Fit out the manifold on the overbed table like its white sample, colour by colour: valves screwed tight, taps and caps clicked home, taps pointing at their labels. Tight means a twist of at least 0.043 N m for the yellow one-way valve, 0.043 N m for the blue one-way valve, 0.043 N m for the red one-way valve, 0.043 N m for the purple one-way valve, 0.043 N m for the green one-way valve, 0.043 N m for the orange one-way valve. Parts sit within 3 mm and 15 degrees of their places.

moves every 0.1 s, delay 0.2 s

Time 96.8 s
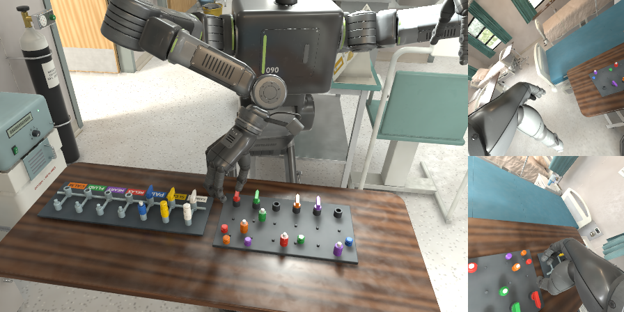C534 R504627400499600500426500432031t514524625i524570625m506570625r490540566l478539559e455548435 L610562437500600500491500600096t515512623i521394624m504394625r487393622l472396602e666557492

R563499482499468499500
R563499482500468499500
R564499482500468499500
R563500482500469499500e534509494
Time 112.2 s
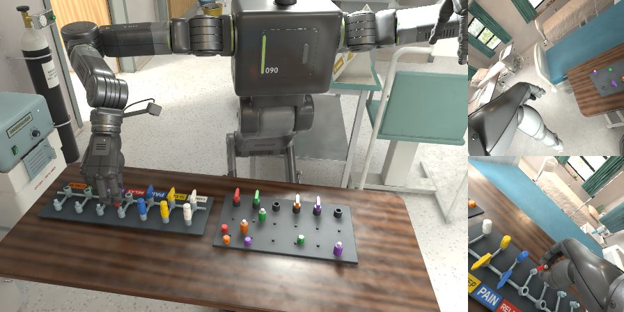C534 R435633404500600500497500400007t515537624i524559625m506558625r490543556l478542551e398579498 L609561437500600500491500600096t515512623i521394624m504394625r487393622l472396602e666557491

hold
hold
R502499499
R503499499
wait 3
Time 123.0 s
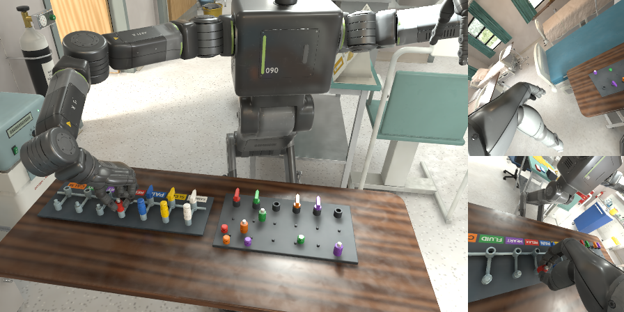C534 R436638404500600500577500564007t514535624i524557625m506557625r490542556l478542551e414574459 L610561437500600500491500600096t515512623i521394624m504394625r487393622l472396602e666557491

R501499501500531500500
R501499501500510500500
hold
hold
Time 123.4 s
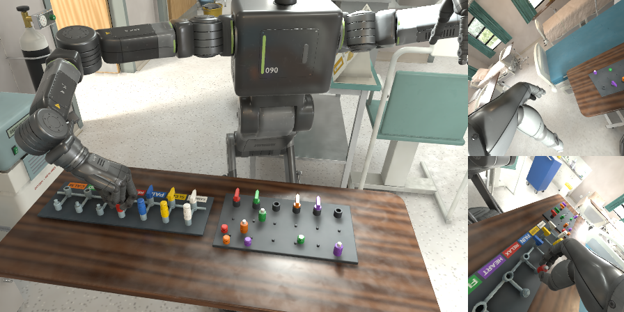C534 R436638404500600501600500501007t514535624i524557625m506557625r490542556l478542551e405575474 L609561437500600500491500600096t515512623i521394624m504394625r487393622l472396602e666557491

hold
R501499500500500500500
Rt501508498i499496499m500496499
R501499500500501500500t500501500i500499500m500499500
Rt500499500i500501500m500501500
Rt500499500i500502500m500502500
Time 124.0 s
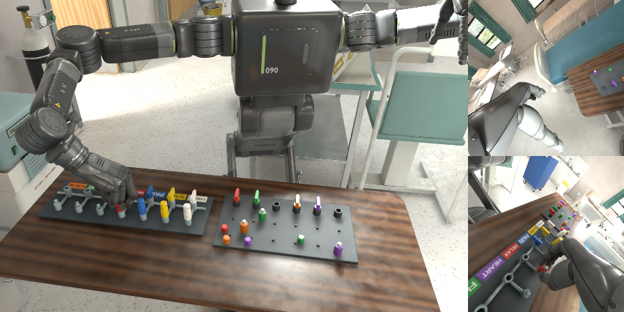C534 R436638404501600501600499500008t514534624i524557625m506557625r490542556l478542551e405576475 L609561437500600500491500600096t515512623i521394624m504394625r487393622l472396602e666557491

R500497501500488500500t500498500i500502500m500503500
R499493500500466500500t500498500i500503500m500503500
R500491499500447500500t500495500i500506500m500507500r500498502l500499501e525493456
R501492498500438500500t501497500m500507499r500498506l501498505
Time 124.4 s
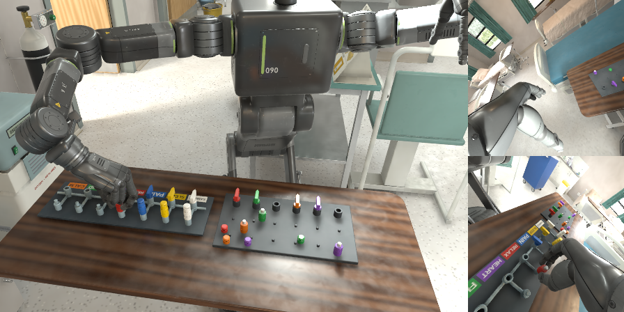C534 R436637404501600500600499509013t514532624i524560626m506560625r490542556l478542551e406575471 L609561437500600500491500600096t515512623i521394624m504394625r487393622l472396602e666557491

R501494499500435501500t501498500m500504500l500498504
R501496500500436501500l501498504
R501498501500436501500r500500502l501498503e523492474
R502499501501436500500r500500502l501499503e520486480
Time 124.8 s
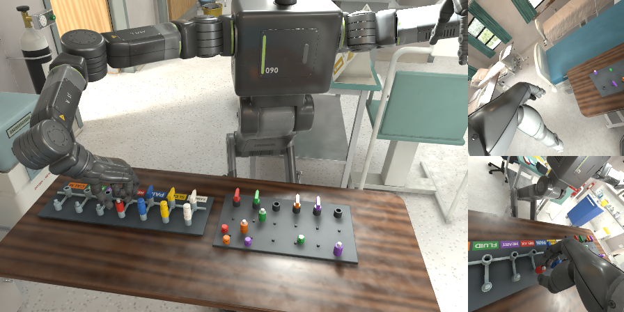C534 R435635404500600500570500571023t514528624i524565626m506567625r490540561l478540555e415573458 L609561437500600500491500600096t515512623i521394624m504394625r487393622l472396602e666557491

R502498501501435500500r500500502
R501498501500436501500r500500502
R500498501500436501500r500500502l500500501e498487504
R500499501500437500500
